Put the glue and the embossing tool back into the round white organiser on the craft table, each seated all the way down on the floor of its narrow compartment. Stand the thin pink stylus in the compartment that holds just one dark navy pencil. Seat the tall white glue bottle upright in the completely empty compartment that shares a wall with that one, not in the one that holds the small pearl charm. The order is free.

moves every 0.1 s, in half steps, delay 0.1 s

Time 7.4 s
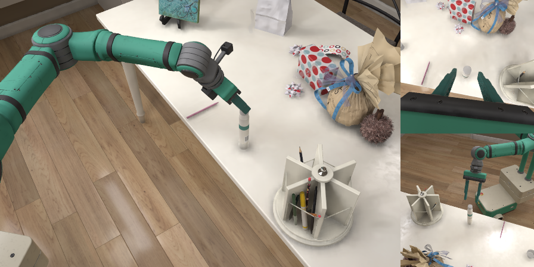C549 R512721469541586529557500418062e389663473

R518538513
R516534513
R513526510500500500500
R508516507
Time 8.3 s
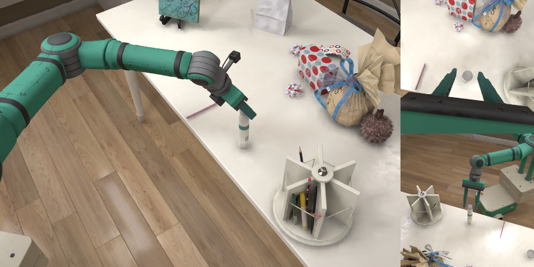C549 R516731472541586529558500418062e392669472

R500500500500500500460
R500498500500500500472
hold
hold
hold
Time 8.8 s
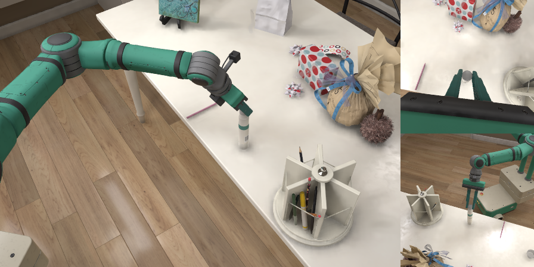C549 R516731472541586529558500418028e392669472

hold
hold
hold
R500500500
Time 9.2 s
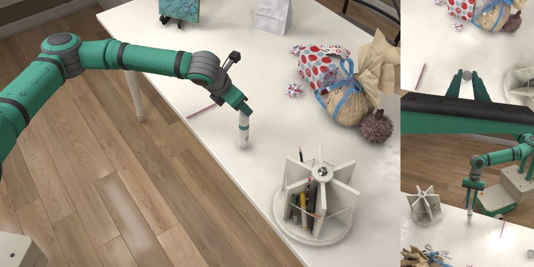C549 R516731472541586529557500418028e392669472

R500490500
R500470500
R502444499
R503422495e505450503
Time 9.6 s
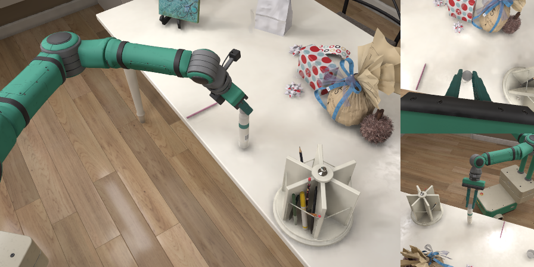C549 R516728472541586529558500418028e392667472

R511404488500502500500e513440500
R519398482500504500500e520440497
R527400473500506500500e529442492
R535404467500506500500e538444487
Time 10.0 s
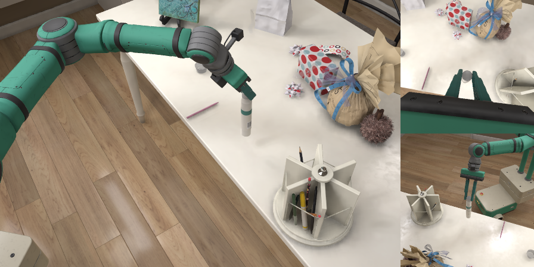C549 R519709470542586528556500417028e395656472

R540408463500506500500e543448484
R548414454500508500500e551452480
R557426447502510499500e558458474
R567438439502512499500e565464469
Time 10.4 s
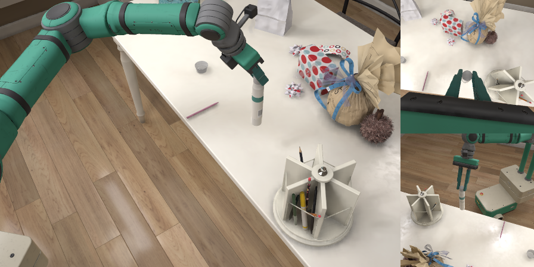C549 R527690462542587526552500415028e404644469

R572452433499514498500e569474465
R575464427499514498500e571480461
R577476426502514499500e573488457
R578486425502514499500e573492454
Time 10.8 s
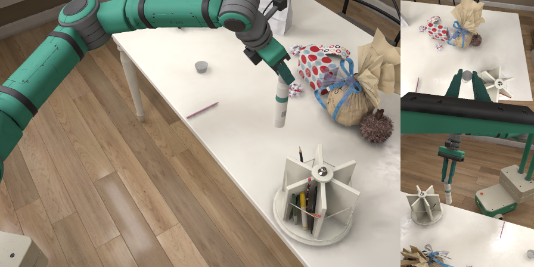C549 R542679448545587521544499410028e420638461

R577494426502514499500e569496452
R577498426500516497500e568500448
R575500427500516497500e564502446
R570500434500512500500
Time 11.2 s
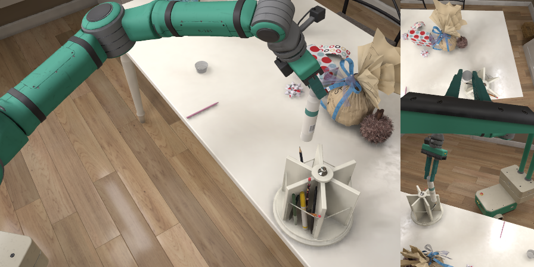C549 R559677431547587517533500406028e436637450

R557500447500510500500
R540500460500508497500
R524500478500504497500
R510500490
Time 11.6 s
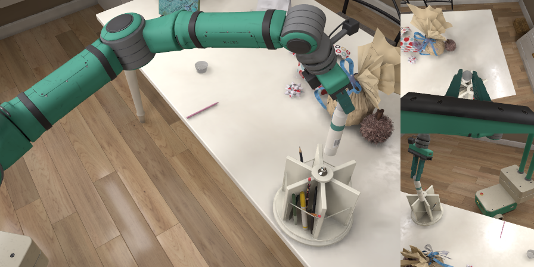C549 R571677420548587513526500403028e447638440

hold
hold
R500498500
R499506498500502500500
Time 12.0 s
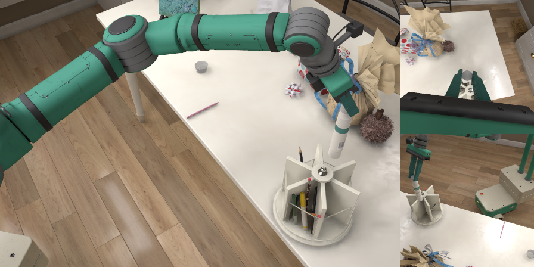C549 R573678418549586512525500403028e448638439

R499524498
R497544500
R499556498e496526508
R500566500e496528508
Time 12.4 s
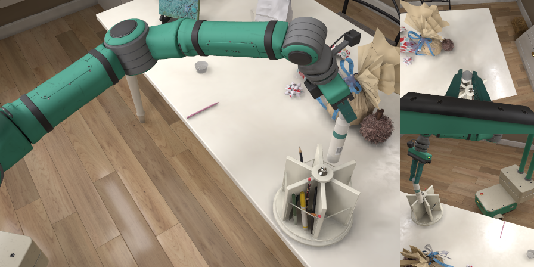C549 R572684418549586512524500403028e448641440

R499572498
R499578498
R500576500
R500578500
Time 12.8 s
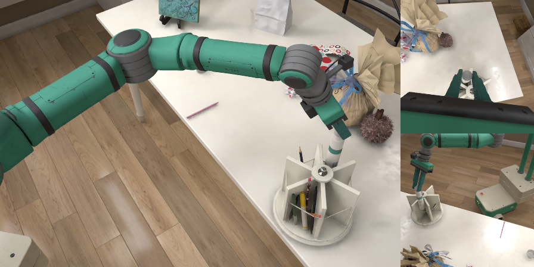C549 R572700418549586512524500403028e447649442

R500578500e498538501
R499570498e498532501
R497558500
R498546501
